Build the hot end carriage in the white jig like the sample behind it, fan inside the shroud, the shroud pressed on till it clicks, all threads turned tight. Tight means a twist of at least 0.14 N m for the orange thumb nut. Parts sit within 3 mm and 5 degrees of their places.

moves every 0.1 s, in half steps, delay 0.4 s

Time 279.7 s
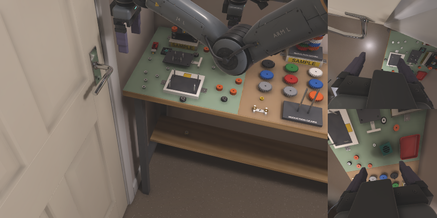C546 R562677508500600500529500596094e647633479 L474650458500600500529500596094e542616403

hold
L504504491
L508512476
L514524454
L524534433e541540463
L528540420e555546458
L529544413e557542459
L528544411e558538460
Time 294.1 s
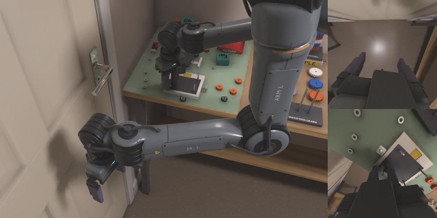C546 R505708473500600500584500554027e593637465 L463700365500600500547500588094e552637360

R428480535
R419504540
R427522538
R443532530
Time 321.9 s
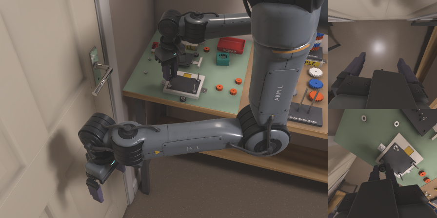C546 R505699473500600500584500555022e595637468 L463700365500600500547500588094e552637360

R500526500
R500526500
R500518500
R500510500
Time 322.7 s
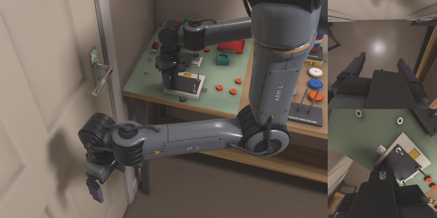C546 R505708473500600500584500554022e594637466 L463700365500600500547500588094e552637360

hold
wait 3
R500496500
R500482500
R502464499
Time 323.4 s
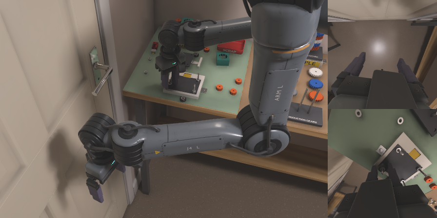C546 R505708473500600500584500554038e594637466 L463700365500600500547500588094e552637360

R506440495
R511426487500504500500
R512450485499516498500
R512482485499530498500
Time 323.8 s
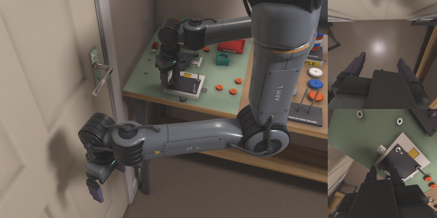C546 R505704473500600500584500554038e595637467 L463700365500600500547500588094e552637360

R513498482500536500500
R515502481502536499500
R517508480500536500500
R517512477500536500500
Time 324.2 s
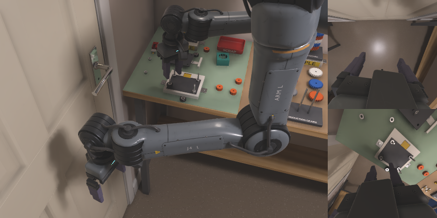C546 R508693470500600500590500544038e597637470 L463700365500600500547500588094e552637360

R521516475500536500500
R519516476500536500500
R517518477500536500500
R515520481500534500500
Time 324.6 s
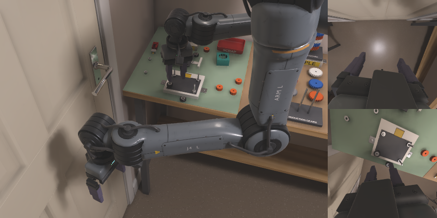C546 R511695465500600500598500517038e600637471 L463700365500600500547500588094e552637360

R512522485500528500500
R510524488500520500500
R507526492500510500500
R503524494
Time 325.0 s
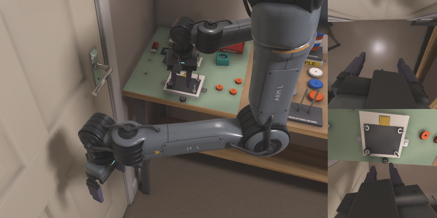C546 R515699461500600500600500490038e602637469 L463700365500600500547500588094e552637360

R501516497
R500504500
hold
hold
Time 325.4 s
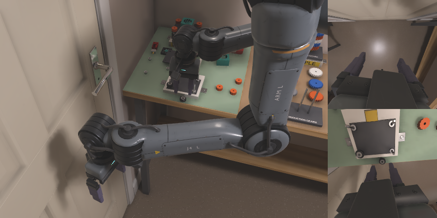C546 R517704458500600500598500481038e603637466 L463700365500600500547500588094e552637360

R498512501
R498524501
R500532500
R500532500
